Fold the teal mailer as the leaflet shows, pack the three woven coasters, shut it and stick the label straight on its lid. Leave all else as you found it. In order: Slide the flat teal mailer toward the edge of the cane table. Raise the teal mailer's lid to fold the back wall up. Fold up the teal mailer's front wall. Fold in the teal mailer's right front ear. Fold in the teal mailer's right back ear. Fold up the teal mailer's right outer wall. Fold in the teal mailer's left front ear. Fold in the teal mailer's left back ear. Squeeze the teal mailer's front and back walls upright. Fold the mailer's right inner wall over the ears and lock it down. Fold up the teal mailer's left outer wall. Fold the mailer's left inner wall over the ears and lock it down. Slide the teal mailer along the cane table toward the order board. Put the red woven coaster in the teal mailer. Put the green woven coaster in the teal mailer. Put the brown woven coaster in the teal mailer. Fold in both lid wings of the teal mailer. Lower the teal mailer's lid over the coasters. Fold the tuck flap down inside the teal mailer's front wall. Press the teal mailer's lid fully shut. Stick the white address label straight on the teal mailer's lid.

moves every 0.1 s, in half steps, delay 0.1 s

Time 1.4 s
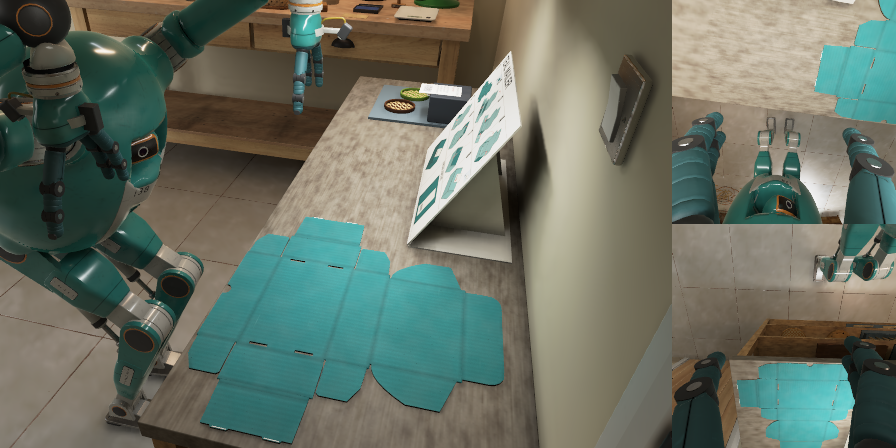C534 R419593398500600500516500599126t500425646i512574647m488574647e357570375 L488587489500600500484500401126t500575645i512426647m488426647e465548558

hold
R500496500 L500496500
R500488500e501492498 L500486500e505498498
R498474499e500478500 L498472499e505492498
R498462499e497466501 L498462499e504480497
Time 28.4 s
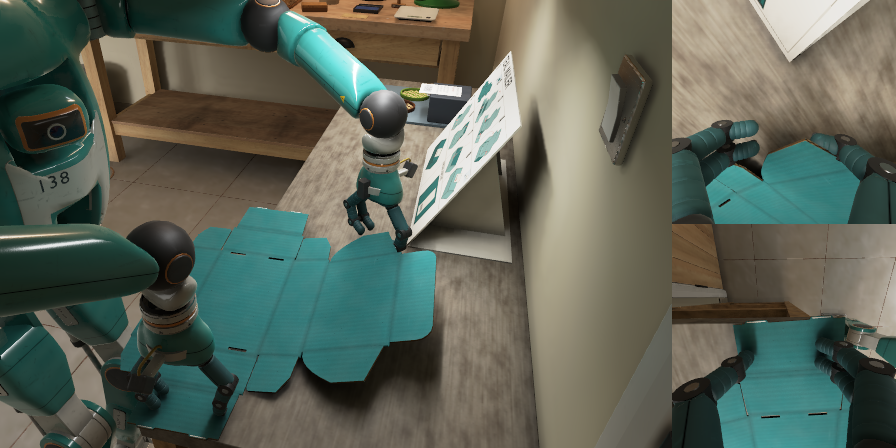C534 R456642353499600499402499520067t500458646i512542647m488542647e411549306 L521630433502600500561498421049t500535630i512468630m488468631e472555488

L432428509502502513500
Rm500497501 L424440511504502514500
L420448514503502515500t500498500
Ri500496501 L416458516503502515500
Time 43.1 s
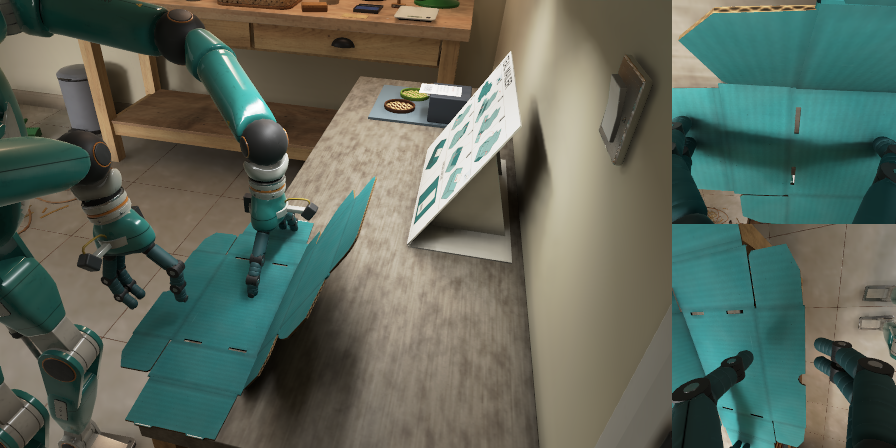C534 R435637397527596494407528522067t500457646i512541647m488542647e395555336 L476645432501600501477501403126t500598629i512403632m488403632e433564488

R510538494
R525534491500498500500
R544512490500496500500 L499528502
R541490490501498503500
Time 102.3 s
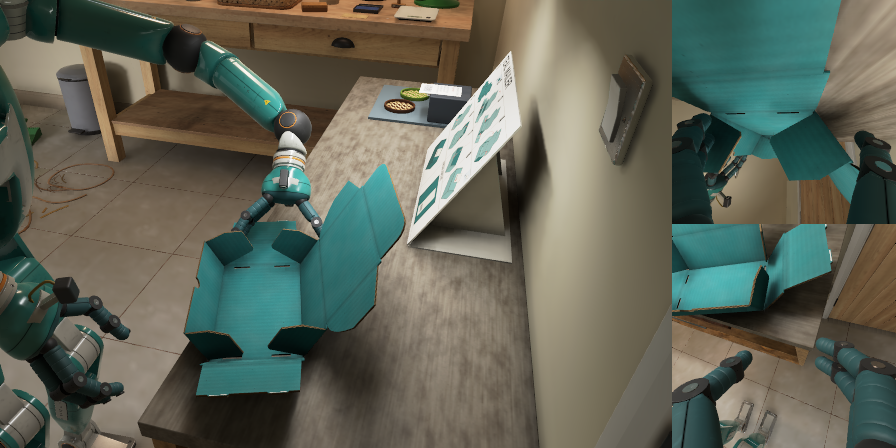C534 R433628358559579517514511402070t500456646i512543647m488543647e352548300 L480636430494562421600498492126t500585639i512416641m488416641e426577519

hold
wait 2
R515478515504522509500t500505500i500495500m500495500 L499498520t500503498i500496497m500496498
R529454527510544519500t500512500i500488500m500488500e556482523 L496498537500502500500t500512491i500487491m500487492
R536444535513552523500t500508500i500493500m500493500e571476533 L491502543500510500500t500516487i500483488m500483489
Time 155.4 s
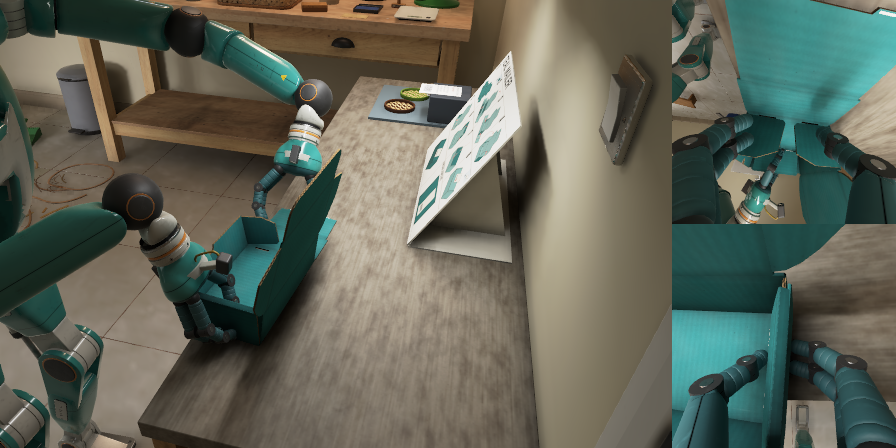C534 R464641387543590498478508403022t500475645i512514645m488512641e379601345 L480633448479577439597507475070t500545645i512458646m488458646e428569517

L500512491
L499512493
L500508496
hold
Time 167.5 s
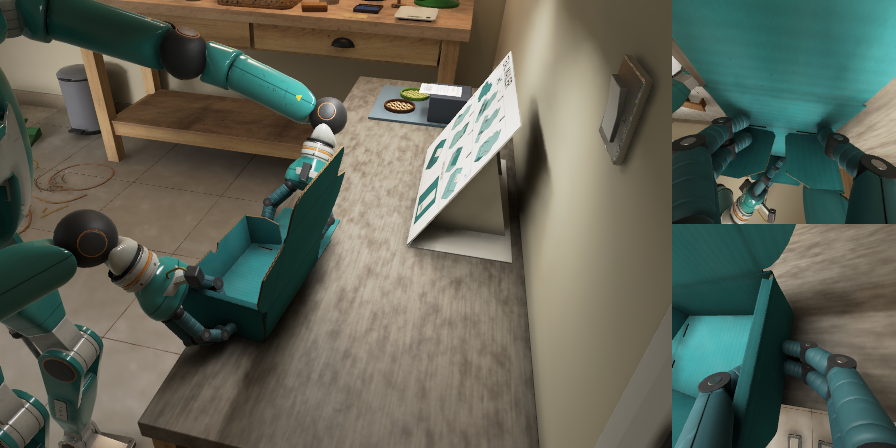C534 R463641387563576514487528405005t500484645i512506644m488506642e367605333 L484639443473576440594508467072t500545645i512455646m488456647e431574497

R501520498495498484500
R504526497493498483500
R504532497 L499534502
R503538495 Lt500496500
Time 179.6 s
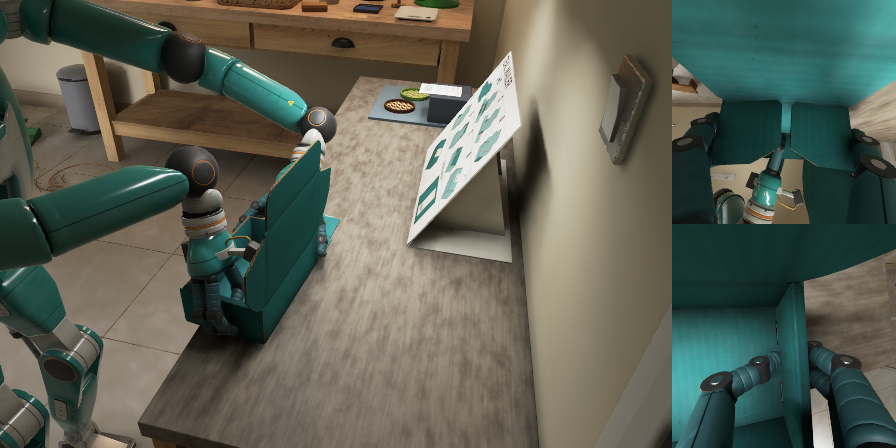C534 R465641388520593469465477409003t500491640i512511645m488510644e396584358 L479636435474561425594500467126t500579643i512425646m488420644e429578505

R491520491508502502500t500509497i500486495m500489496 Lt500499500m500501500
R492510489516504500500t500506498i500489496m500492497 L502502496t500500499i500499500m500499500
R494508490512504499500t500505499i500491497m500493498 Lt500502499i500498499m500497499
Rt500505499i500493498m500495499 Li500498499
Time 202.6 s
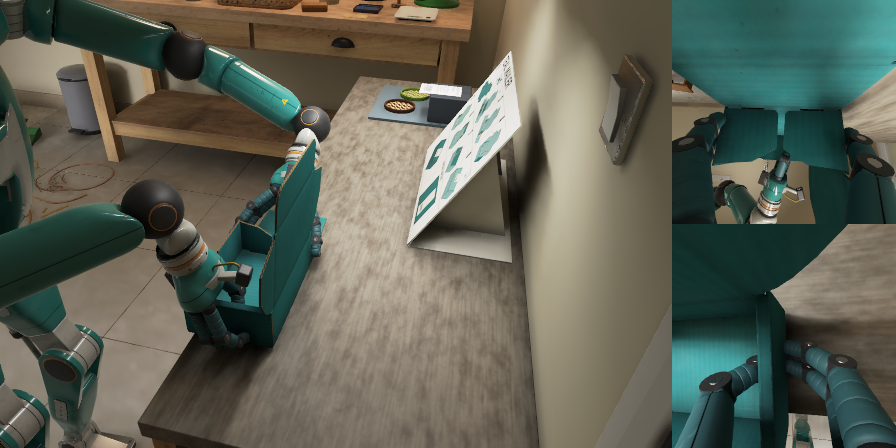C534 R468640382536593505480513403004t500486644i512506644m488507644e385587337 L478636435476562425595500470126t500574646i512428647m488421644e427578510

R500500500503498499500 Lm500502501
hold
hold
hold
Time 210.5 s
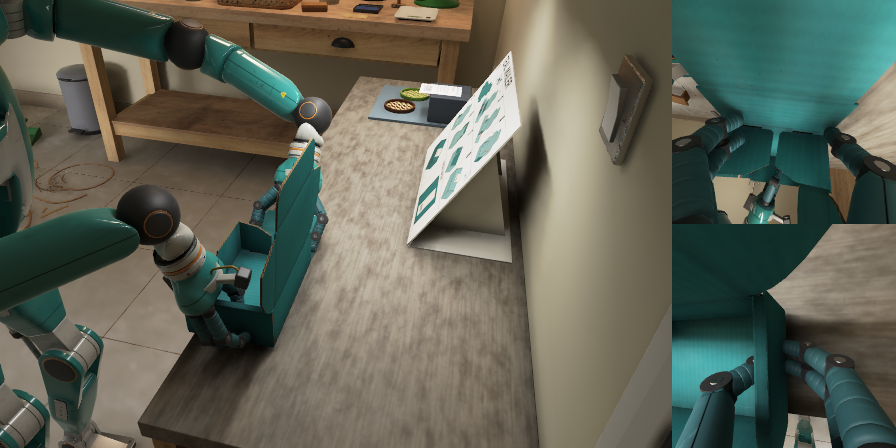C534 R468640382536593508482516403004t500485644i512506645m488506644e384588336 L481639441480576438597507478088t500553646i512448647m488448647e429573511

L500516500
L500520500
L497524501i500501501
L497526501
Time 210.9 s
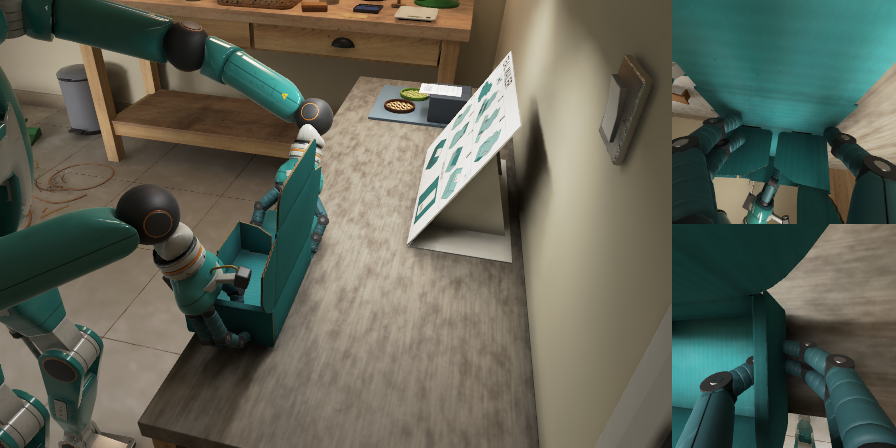C534 R468640382536593508482516403004t500485644i512506645m488506644e384588337 L481639441479575438597508478088t500553646i512447646m488448647e429574509

L496526503502502496500i500503502
hold
R502498501 Lt500500499
Li500504502
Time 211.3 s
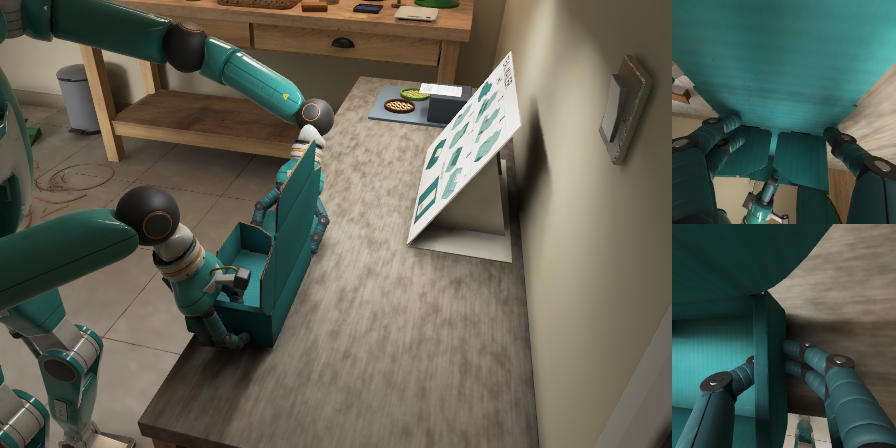C534 R468641382536593508482516403004t500485644i512506645m488506644e384588337 L481639441479575438597508477088t500553646i512446646m488448647e429574509

hold
R503496499503498495500 L496528503
R501496498508494486500 L496530503i500505503
R500496496510492481500 Lt500500501
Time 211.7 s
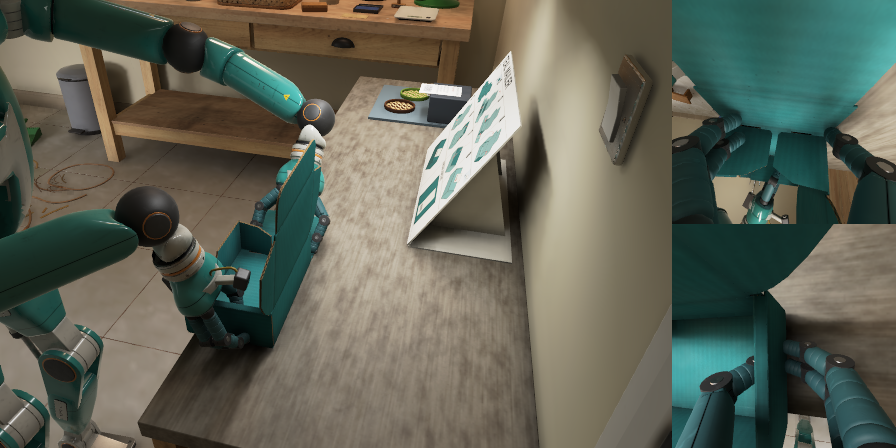C534 R468640382538592510483518403004t500485644i512506645m488506644e382589335 L481639441478575438597509477088t500553645i512446646m488448647e429574508

R502498496513490480500
R502496496513492480500
R502496496510492481500 Li500506502
R502496496508494484500
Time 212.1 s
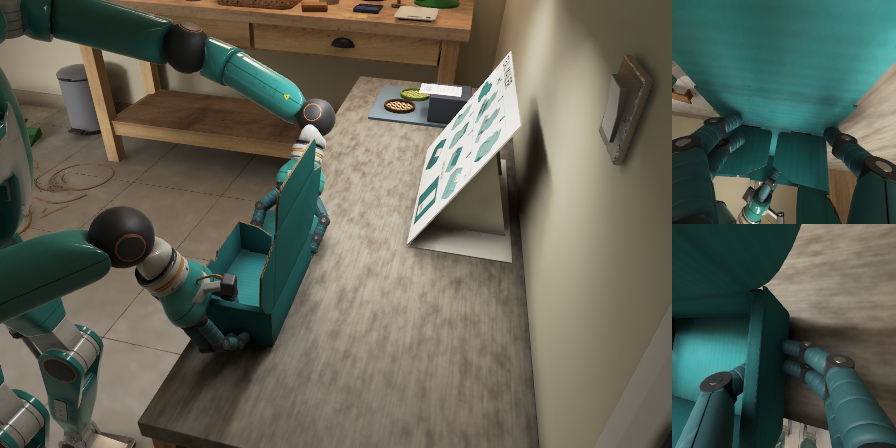C534 R468640382549585520493527404004t500484645i512505645m488505643e375593329 L481639441478575438597509477088t500553645i512446647m488448647e429574508

R504498497506496489500t500526486i500484492m500485493
Li500507502
hold
hold
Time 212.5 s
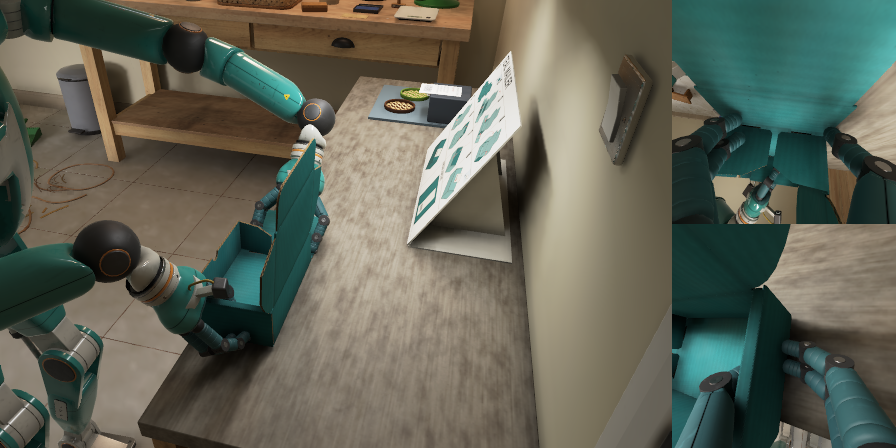C534 R468640382553582524496530405005t500483645i512505645m488505643e374594328 L481639441478575438597509477088t500553645i512447647m488448647e429574508

hold
R503504499 Li500508502
R503510499
R503514499501498489500
R503514499500498484500 Li500508501
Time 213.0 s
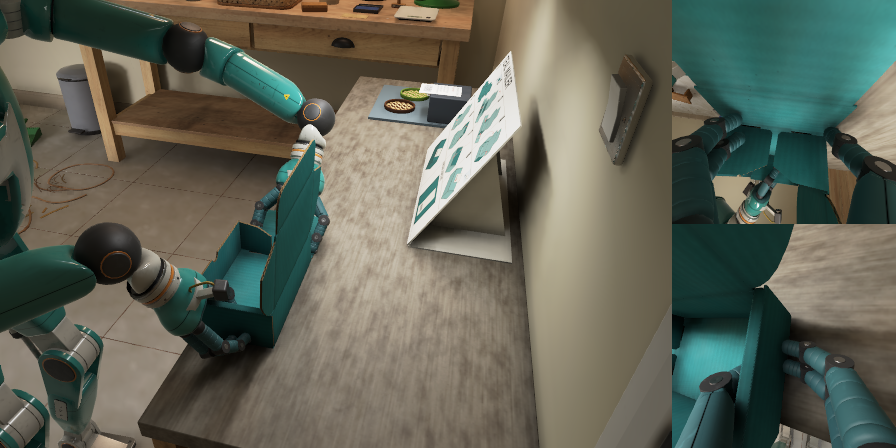C534 R468641382554581523496530405004t500484645i512505645m488505643e374594329 L481639441478575438597509477088t500553645i512447647m488448647e429574508

R501518498498500483500t500527486m500486495 Li500509501
R502524496498500483500
R504530497498500483500 L497532501
R505536496496498482500i500483491m500485495
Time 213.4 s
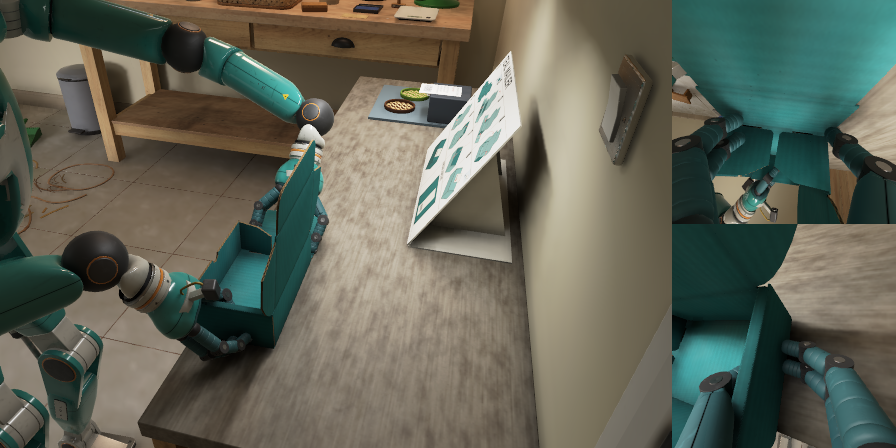C534 R468641382562575522500528404004t500483645i512505645m488505642e370597328 L481639441479575438597509477089t500554645i512448646m488448647e429574508

R505540496497498480500 L500534500
R506544494497498480500 Lt500498501i500507502
R506544494498496483500 Lt500497501
hold
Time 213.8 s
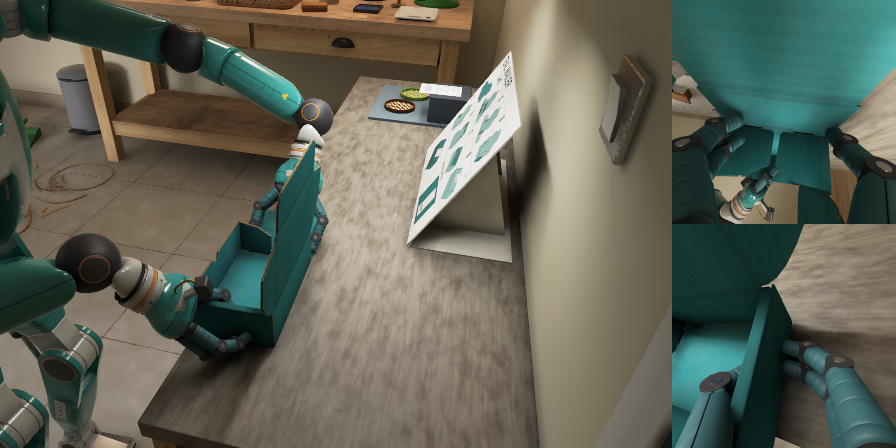C534 R468641383568571518500525403004t500484645i512505645m488505642e368600329 L481639441479575438597509477089t500555646i512449646m488448647e429574507

hold
R506542494 Lt500497500
L500532500t500496500
L500530500i500507503
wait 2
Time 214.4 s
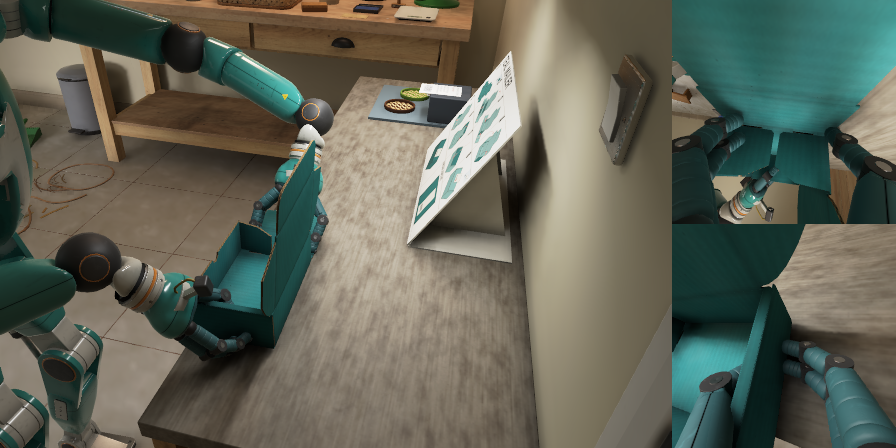C534 R468641383568571518500525403004t500484645i512505645m488505642e368600329 L481639441479575438597509477088t500554645i512448646m488448647e429574508

R506542494503494486500
R506542494500494482500 Lt500496500
R506544492499496477500 Li500506502
R506544492500494475500
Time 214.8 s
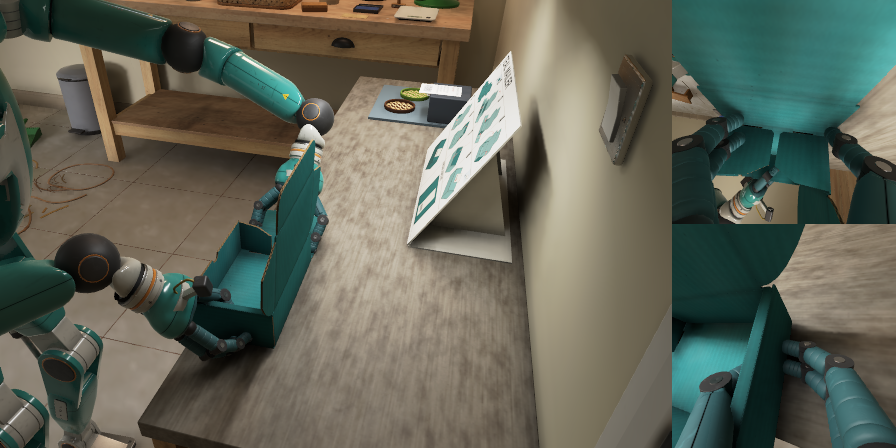C534 R468641383569570518500524403004t500484645i512505645m488505642e367600329 L481639441478575438597509477088t500554645i512448647m488448647e429574508

R505544491499494472500 L500532500
R505544491497494471500
R506546489499494472500 L500534500i500507501
Lt500497501
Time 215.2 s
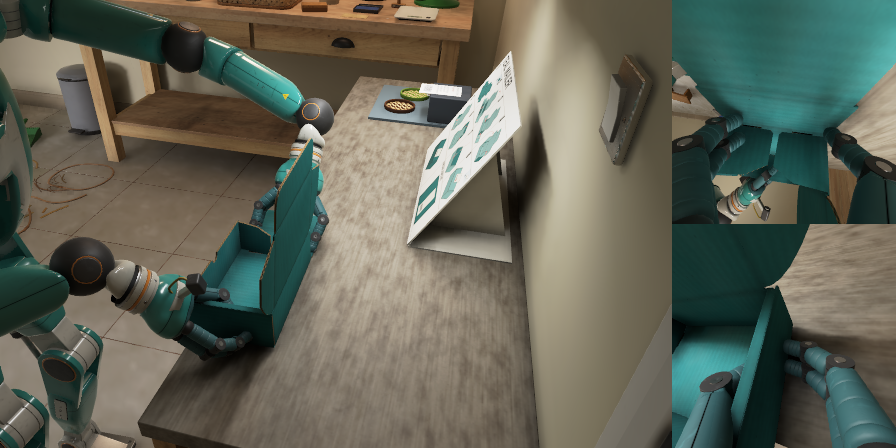C534 R468641383574565516502523403005t500485645i512507646m488507643e365604330 L481639441479575438597509477087t500553645i512447647m488448647e429574508

R505546487
R504546484498492483500
R504548484 Li500509501
Lt500499501i500510501
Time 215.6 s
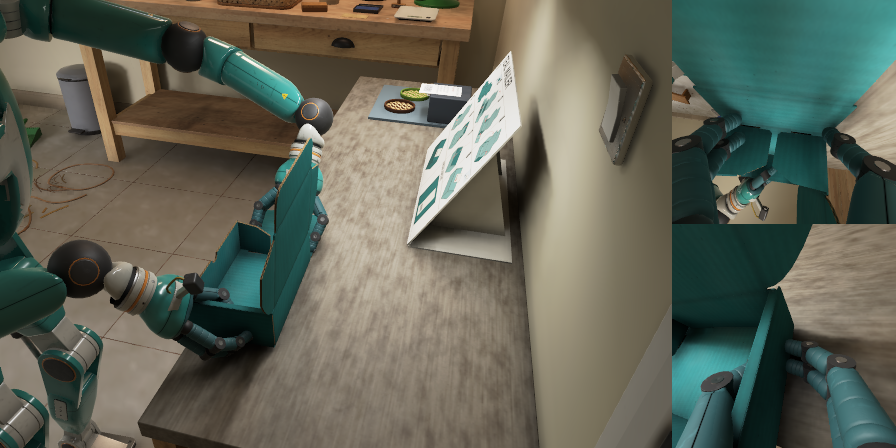C534 R468641384576563517503523403005t500486644i512508646m488508644e364605330 L481639441479575438597508478087t500551646i512446647m488448647e429574509

R504550484 Lt500500501
Li500511501
hold
Lt500501500i500512501
hold
R504550484499494486500
R504548484499496497500 Lt500501500i500512502
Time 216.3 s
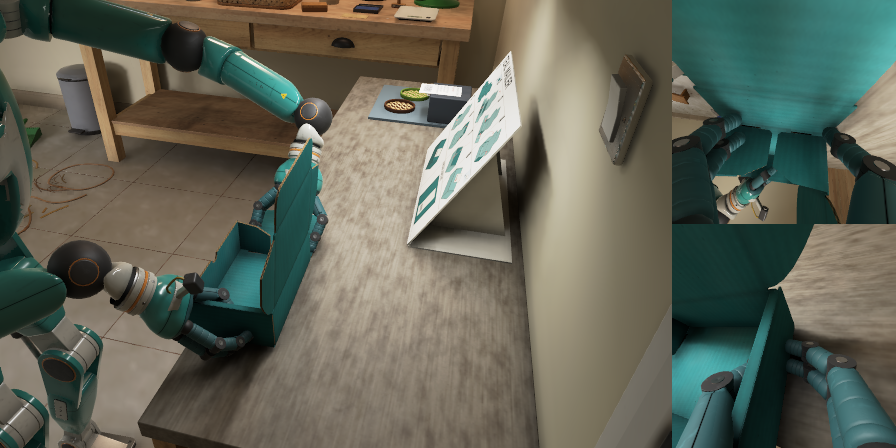C534 R468641384576563517503523403005t500486644i512508646m488508644e364604330 L481639441480575437597508478087t500552646i512446646m488448647e429574509

R503544486500498509500 L500532500t500496500i500511501m500505500
R501540489503498515500 L501524503i500508501
R499536493506498519500 L501514507t500501500i500507501m500505500
R497532494505500525500 L502504510i500506501m500505500
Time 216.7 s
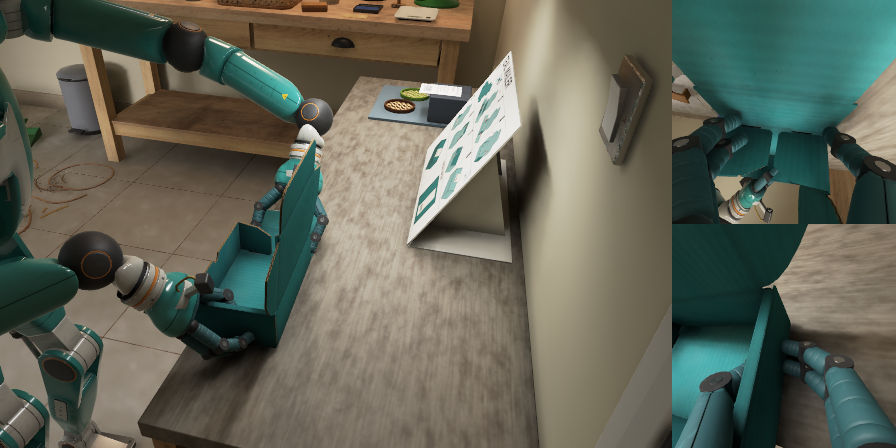C534 R469641383569571516499523403004t500484645i512505645m488504643e368601330 L481639441479575438597509478085t500552646i512447646m488452647e429574509

R494530494503502529500 L502496513i500506500
R491528495502504530500 L505488512i500505500m500503500
R490526497502504530500 L503486506i500505500
R488526496501502523500 L501492503t500497500i500501500
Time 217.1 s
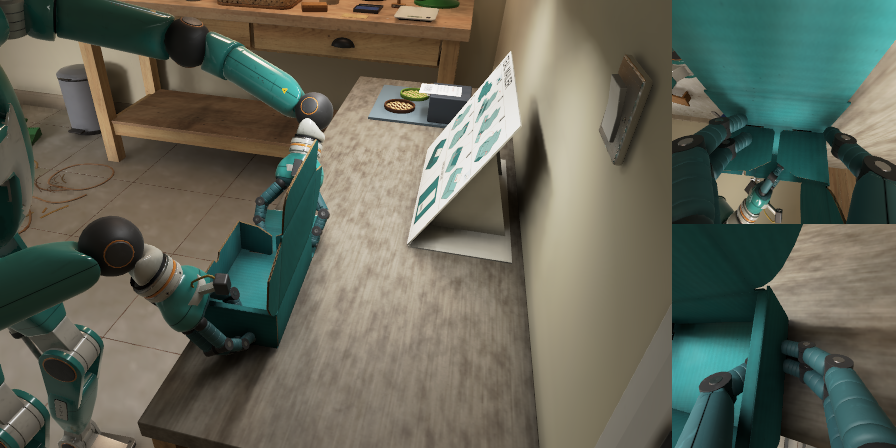C534 R470641382556582516493524403004t500484645i512504644m488505644e374596331 L481637443480576438597507477082t500553646i512453646m488456647e429573512

Rm500484492 L499500502t500485500i500510500m500510500
R488528498500500509500 Lt500494500i500503500m500501500
L498506499t500496500
Lm500496500
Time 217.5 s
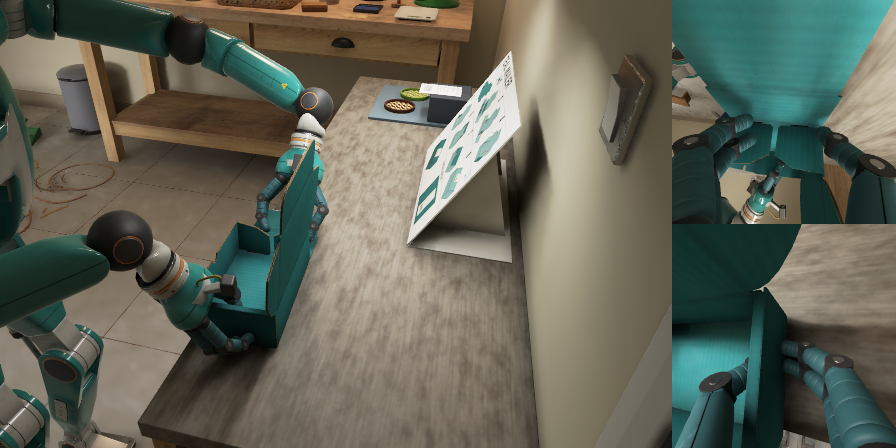C534 R469641382551584516491524403004t500484645i512504644m488505645e376594332 L482635444480576438597506477068t500545646i512459647m488460647e429571513

Lt500499500
hold
Ri500485493m500484491
L498508499
L498512499
hold
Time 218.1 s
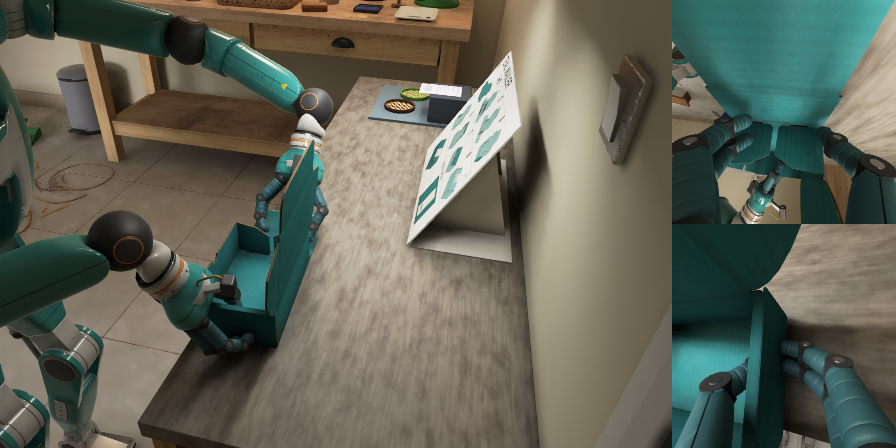C534 R469641382551584516492524403004t500484645i512504644m488505644e376594332 L481636444480576438597506477069t500544646i512457647m488458647e429572513

hold
hold
R492520498 L502494510
R492516498 L501482519503502499500
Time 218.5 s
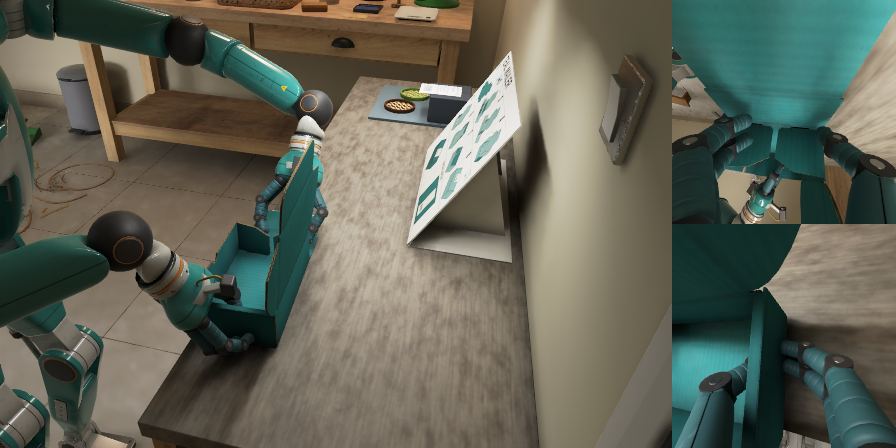C534 R469641382551585516491524403004t500484645i512504644m488505644e377594332 L481636444480576438597507477069t500544646i512457647m488458647e429572514

R487514500499502506500 L501476523513518489500
R482514500500504504500 L496478525523536478500
R479514500500506504500t500526486i500486493m500482490 L493478521529544472500
R479514500 L492478523529546470500
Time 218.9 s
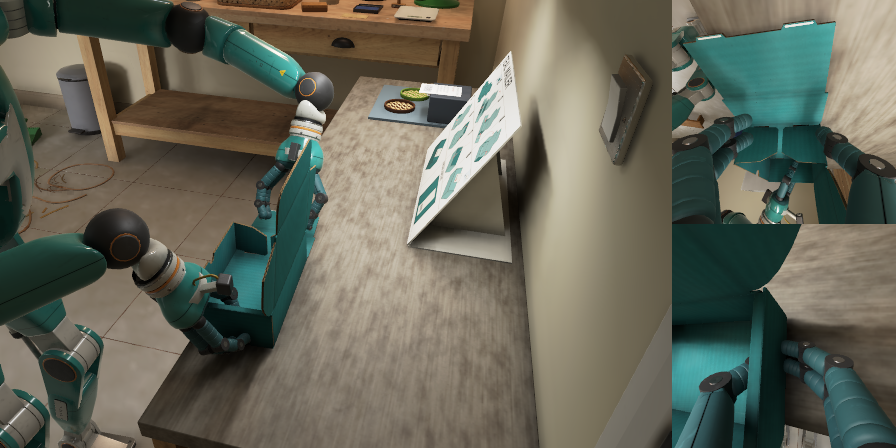C534 R468641382551585515490523403004t500484645i512504644m488505645e376594331 L481631449480585451592499461069t500544646i512457647m488458647e430566515

R478514502502504505500 L490480522529546470500
R481514501502504505500 L489482526529546470500
R486514501 L485484524529546470500
R490514502500502504500t500520491i500489496m500486493 L482484525529546470500
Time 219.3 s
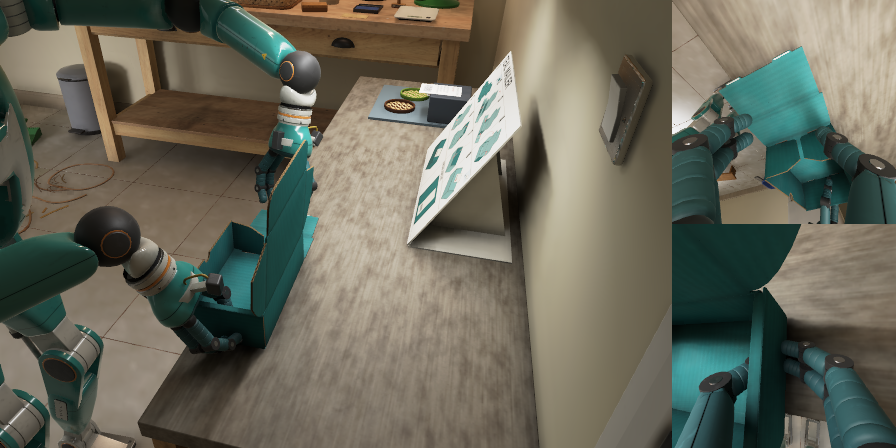C534 R465641382551585514487523404004t500484645i512504644m488505645e374595330 L479627455489597476573492432069t500544646i512457647m488458647e431556517

R494514503496502507500t500507498i500496499m500495498 L477490522530544473500
R494512506495502509500t500499500i500501500m500501500 L472494519530544473500
R495512509494502511500t500498500i500502500m500502500 L468498517529546472500
R496512512495502509500t500497499i500503500m500504500 L466502516529546472500
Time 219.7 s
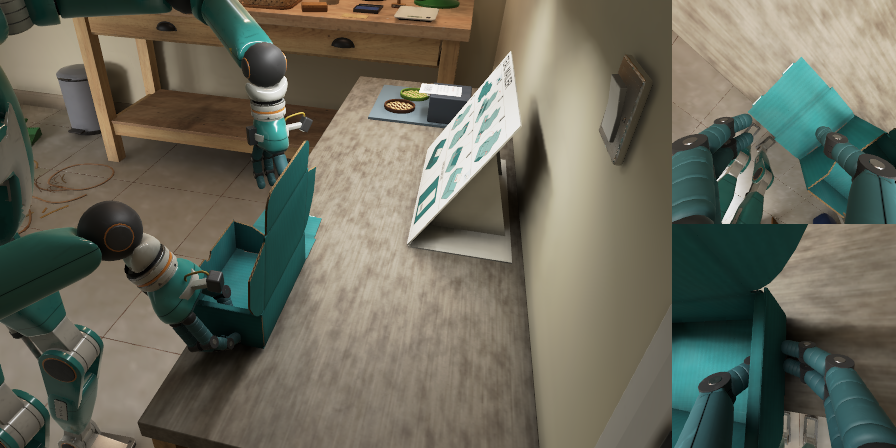C534 R465641383549586511485521403007t500482646i512505645m488506644e375595331 L474624460507600499544497410069t500544646i512457647m488458647e430548520

R496510512495502509500t500497500i500504500m500505501 L465506515529544470500
R496510512495502509500t500488500i500519501m500520502 L464508512529544470500
R497510510495500509500t500481500i500526501m500526502 L464510512529544472500
R497510510494500508500t500475500i500531502m500538502 L465512511529546472500e500492496
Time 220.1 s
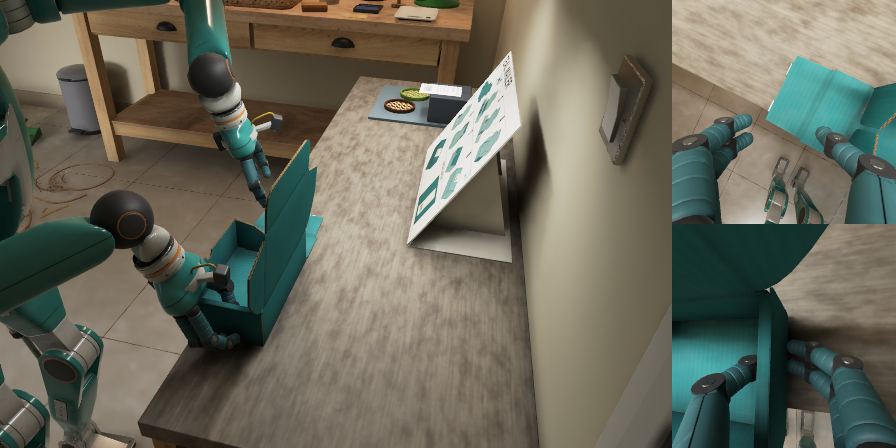C534 R465641385545589507483516403024t500474646i512516645m488512643e379593334 L467625464531594514513511401069t500544646i512457647m488458647e429544523

R496510507494502508500t500474500i500530501m500549500 L465514511529546470500
R496512503494504508500t500473500i500529501m500556495 L465520511529544472500
R495516502495504509500t500483500i500520500m500553491 L469542511523534478500
R495520502495502509500t500494499m500545489 L476554507515522485500
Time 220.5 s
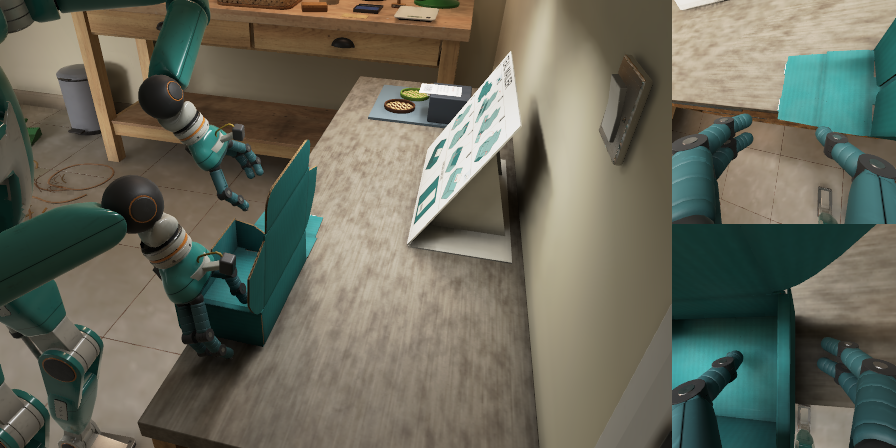C534 R465640387542591502481511402103t500439646i512556647m488561643e383591338 L460629467557580519484533407069t500544646i512457647m488458647e429546521

R496518503496502507500m500533489 L487538502506512492500
R498512504494502506500m500516494 L496514500
R499506506495502504500m500507498
R498504508497502505500t500499500i500501499m500482508
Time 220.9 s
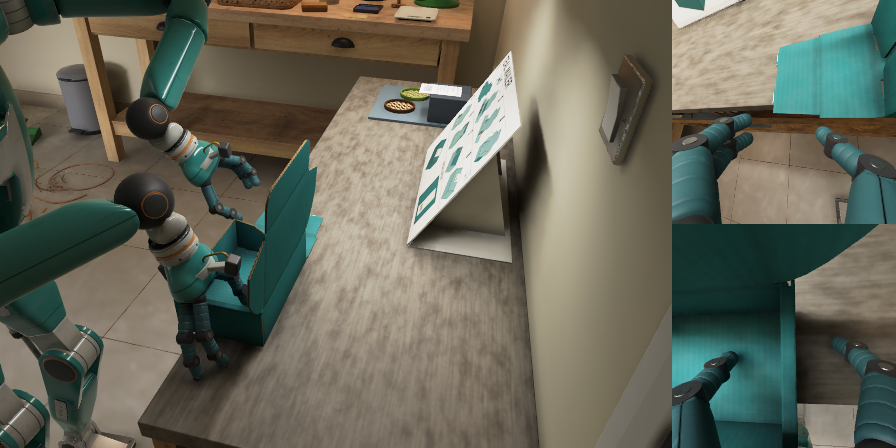C534 R465642387538593497479506402117t500440645i512559647m488588636e385591340 L458634467561577518480536409069t500544646i512457647m488458647e430550520

R498502508496502507500m500474510
R498502508494502506500i500501500m500475509
R498504508494502506500m500480506 L500502500
R500504509497502505500m500483504
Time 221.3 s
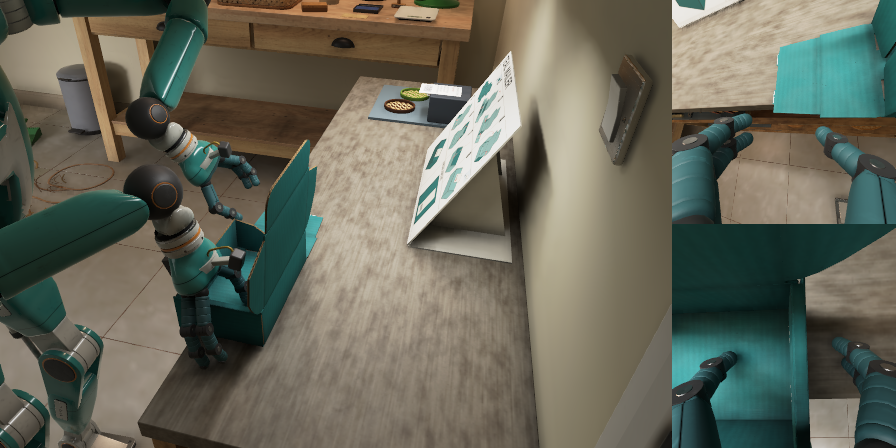C534 R464641388534594493478501403110t500439645i512560647m488570644e387590343 L458634467561577518480536409069t500544646i512457647m488458647e429550520

R500504509497502505500t500501500m500485503
R500506509497500505500m500488502
R499508506497500505500t500499500m500492502
R497508505
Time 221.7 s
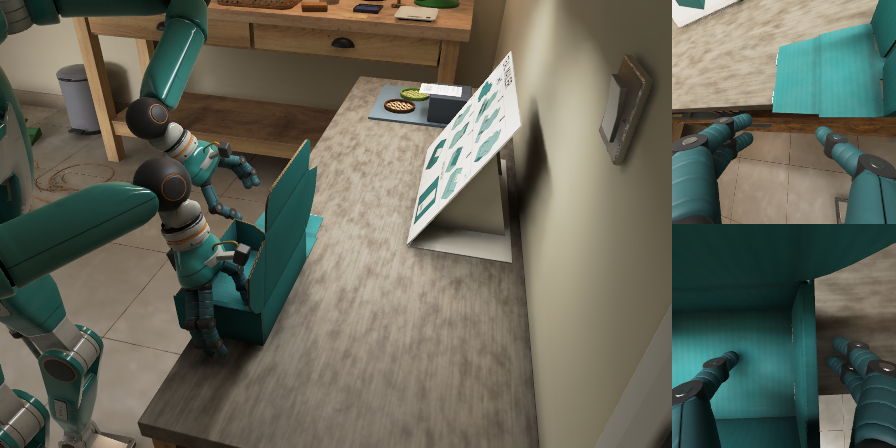C534 R465641390531595490477497403100t500441645i512560647m488554647e390588347 L458634467561577518480536409069t500544646i512457647m488458647e429550520

R496510507496500503500m500498501
R498510508t500498500m500500501
R498512508t500497500m500504500
R498514508499500502500t500496500m500506499
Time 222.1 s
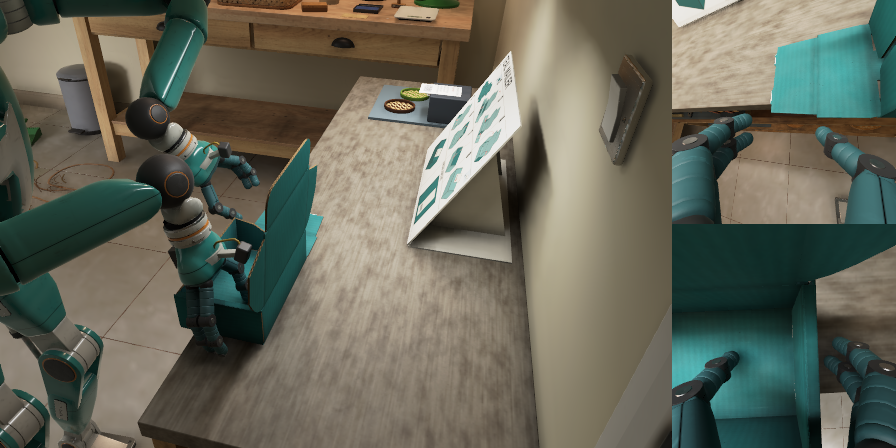C534 R465641391530595489476497403099t500441646i512560647m488554648e390588348 L458634467561577518480536409069t500544646i512457647m488458647e429550520

Rm500506498
R497514505t500496500m500505498
R497516505
Rm500501500
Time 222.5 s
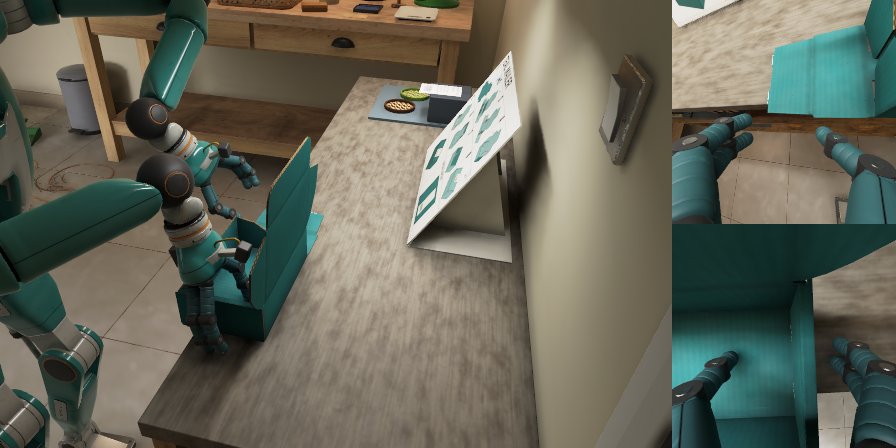C534 R465641392531595490476498403103t500440646i512560647m488560646e390588348 L458634467561577518480536409069t500544646i512457647m488458647e429550520

R497516505
Rt500495499m500499500
Rt500494499m500499500
hold
hold
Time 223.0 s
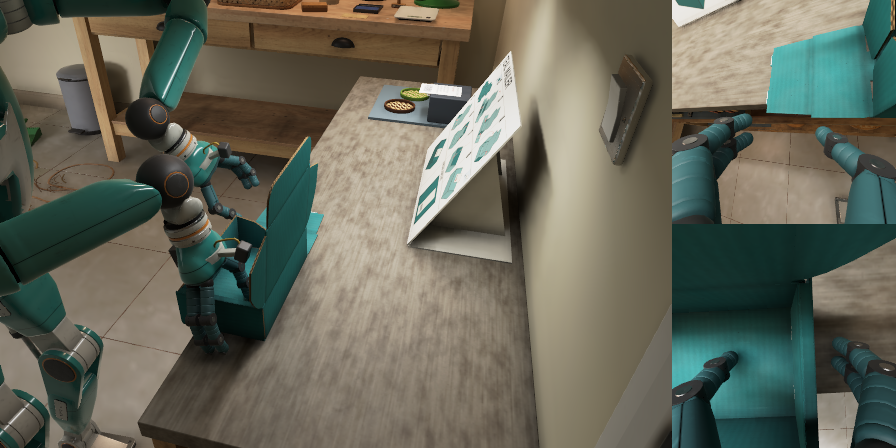C534 R465641392531595491476498403105t500439645i512560647m488561646e390588348 L458634467561577518480536409069t500544646i512457647m488458647e429550520

hold
Rm500498501 L504498502
L504496502
L504494500
Rm500498501
L502500501
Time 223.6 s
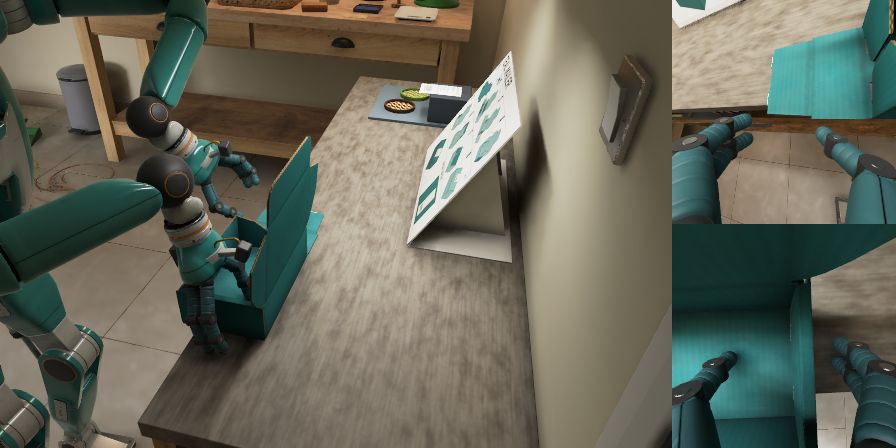C534 R465641392531595490476498403105t500439645i512560647m488561647e390588348 L458634467561577518480536409069t500544646i512457647m488458647e429550521

Rm500497501
Rm500497500
hold
Le496522512
Le490540522
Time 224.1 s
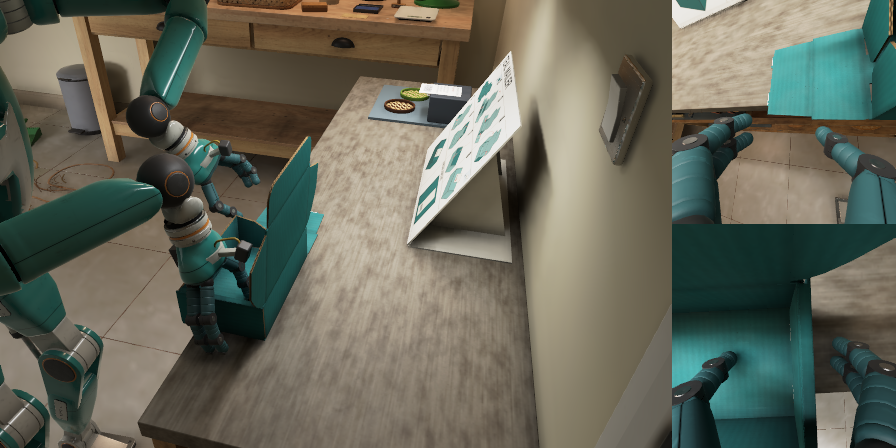C534 R465641392531595490476498403105t500439645i512560647m488560647e390588348 L458633467561577518480536409069t500544646i512457647m488458647e429550521

Le488546523
L504498500e487540520
Le491528513
hold
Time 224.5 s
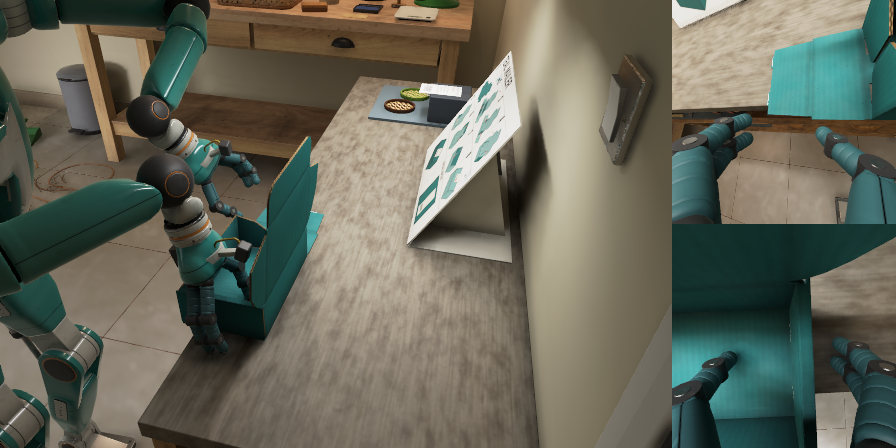C534 R465641392531595490476498403105t500438645i512560647m488560646e390588348 L458633467561577518480536409069t500544646i512457647m488458647e427559526

hold
Rt500497500
R498518504494498503500
R497522505491498504500
R497526505488500505500m500500501
